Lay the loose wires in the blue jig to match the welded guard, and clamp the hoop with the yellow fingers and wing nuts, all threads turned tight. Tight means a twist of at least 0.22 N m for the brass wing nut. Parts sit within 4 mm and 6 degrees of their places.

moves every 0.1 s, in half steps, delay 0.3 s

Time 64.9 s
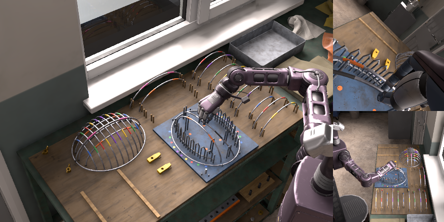C547 R546789503483598492420482443000t512532605i514546606m506537557r492534551l482533546e636750514

hold
R500496497
hold
hold
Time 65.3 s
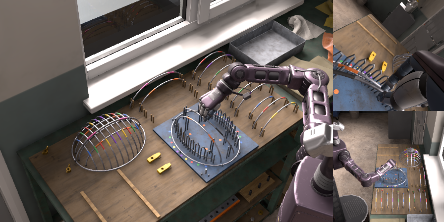C547 R546784503483598492420482443000t512532605i514546606m506537556r492535550l482534545e636750514

R506490505490504512500
R512480510480506525500
R517476514473508532500
R515478513475506531500
R509488508483504520500
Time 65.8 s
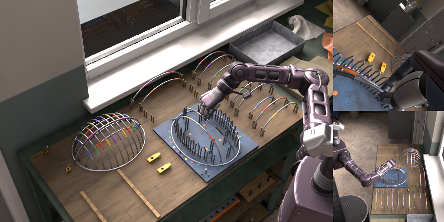C547 R547783504478597488420475445000t512532605i514546606m506537555r491535550l482535545e640750513

hold
hold
hold
hold
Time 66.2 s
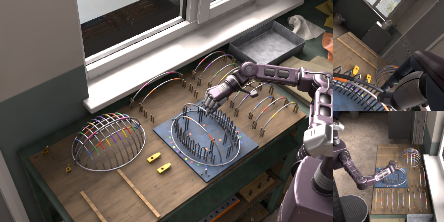C547 R549780506461589476425454453000t512532605i514546606m506537555r491535550l482535545e645752511

R501500496495506503500
R501500496492510506500
R501500496493508505500
R500498497497504503500
